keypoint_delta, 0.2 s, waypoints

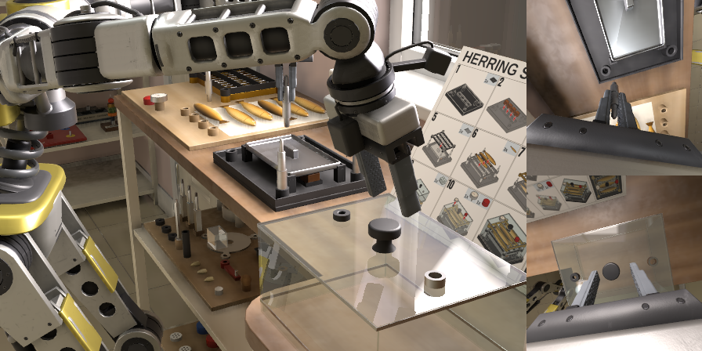R 134 336 783, 27 95 13, 44 0 -90, 55. L 35 421 1515, -1 100 0, -100 -1 8, 12. Base. Camera 539, -1 37 93, 100 3 0

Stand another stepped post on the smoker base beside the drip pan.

R500500500 L519507481514501498490500500 B500500500
